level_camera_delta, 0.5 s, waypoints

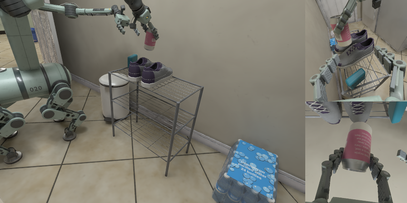R 6 143 1012, 42 72 55, -66 -17 73, 63. L -124 155 1096, 50 43 -75, -79 -12 -60, 94. Camera 916, 3 50 86, 100 -6 0

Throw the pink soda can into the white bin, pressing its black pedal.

R421489528503488508496 L500500500500500500500
